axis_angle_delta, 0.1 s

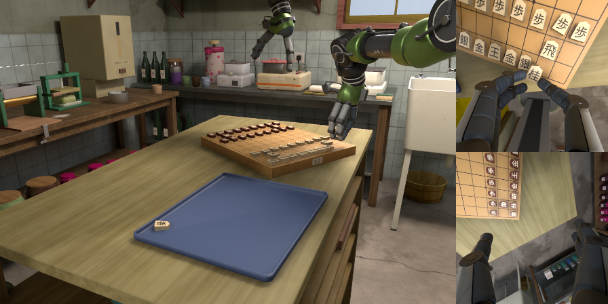R 745 -200 249, 26 0 -96, 96 -11 26, 126, tips 0 -75 146, 12 74 147, -12 74 147. L 439 -63 71, 11 19 -98, -11 -97 -20, 16, tips 0 18 145, 12 -17 146, -12 -14 146. Base. Camera 81 911 349, 58 -75 -31, -79 -61 -1

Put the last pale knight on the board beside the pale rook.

right position: 0.0 0.0 0.0; rotation: -0.99 0.08 0.10 0.1
left position: 0.2 -1.3 -1.3; rotation: 0.13 0.02 0.99 4.1; gripper: 0.1; thumb: 0.0 -0.2 0.0; index: 0.0 0.3 -0.1; middle: 0.0 0.0 0.0
base: 0.0 0.0 0.0
